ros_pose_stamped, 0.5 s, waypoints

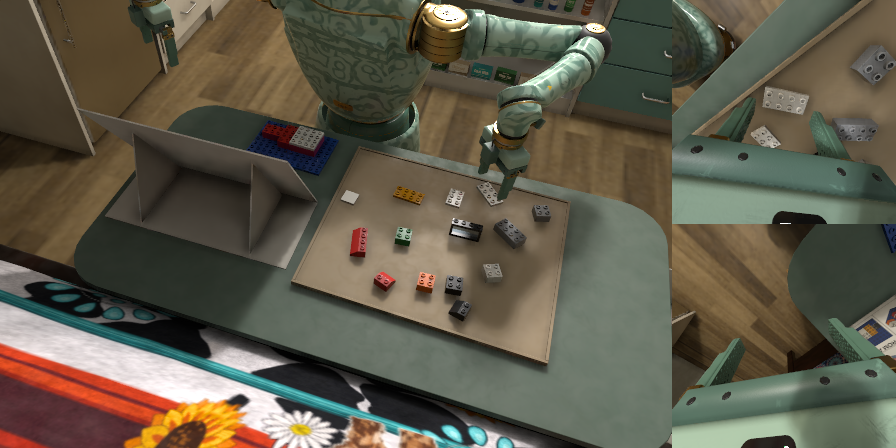R 455 -332 183, 0 0 -100, 35 94 0, 110. L 328 466 53, 0 -1 -100, 64 77 -1, 72. Base. Camera 1272 590 957, -56 -31 -77, -50 87 2
right_pose: {position: {x: 0.4548, y: -0.3321, z: 0.1831}, orientation: {x: 0.175, y: 0.985, z: 0.000, w: 0.002}}
right_gripper: {position: 0.1100}
left_pose: {position: {x: 0.3275, y: 0.4657, z: 0.0530}, orientation: {x: 0.338, y: 0.941, z: -0.004, w: 0.003}}
left_gripper: {position: 0.0716}
base: {forward: 0.0000, left: 0.0000, turn_left: 0.000}

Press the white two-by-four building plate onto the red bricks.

right_pose: {position: {x: 0.4551, y: -0.3323, z: 0.1828}, orientation: {x: 0.175, y: 0.985, z: 0.000, w: 0.001}}
left_pose: {position: {x: 0.3318, y: 0.4656, z: 0.0218}, orientation: {x: 0.334, y: 0.943, z: -0.005, w: 0.002}}
